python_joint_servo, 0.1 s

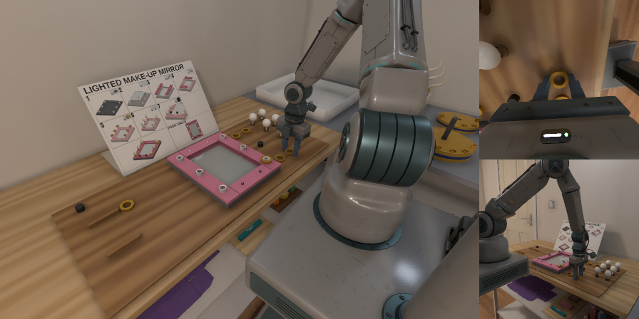R joints 67 46 28 121 -52 26 -82, 365 -293 20, 0 0 -100, -99 11 0, 37. Torso joints 540. Base. Camera 19 410 534, 52 -62 -59, -77 -64 0
arm.servo_j([1.171, 0.808, 0.485, 2.106, -0.900, 0.446, -1.431])
arm.gripper.move(0.037)
torso.move(0.540)
base.move(0.000, 0.000, 0.000)

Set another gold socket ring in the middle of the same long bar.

arm.servo_j([1.182, 0.793, 0.501, 2.110, -0.887, 0.458, -1.442])
arm.gripper.move(0.000)
